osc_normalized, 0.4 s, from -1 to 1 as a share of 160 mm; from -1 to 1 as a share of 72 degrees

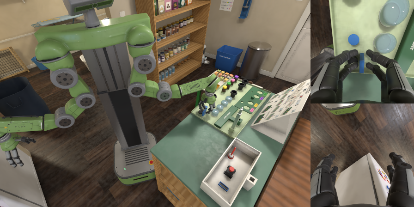R 188 -583 106, 0 0 -100, 100 -10 0, 126, tips 18 -74 147, 18 74 147, -18 74 147, -18 -74 147. L 116 595 45, 0 1 -100, 82 58 0, 18, tips 19 16 146, 18 -18 146, -18 -18 146, -18 18 146. Base. Camera 787 127 853, -72 11 -69, 22 97 -8

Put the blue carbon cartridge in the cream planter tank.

[0.000, 0.000, 0.000, 0.000, 0.000, 0.000, -1.00, 0.000, 0.000, 0.000, 0.000, 0.000, 0.000, 0.000, 0.000, 0.000, 0.000, 0.000, 0.000, 0.000, 0.000, 0.000, 0.000, 0.000, 0.000, 0.92, 0.000, -0.045, 0.000, 0.000, 0.032, 0.000, 0.000, 0.032, 0.000, 0.000, -0.040, 0.000, 0.000, 0.000, 0.000]
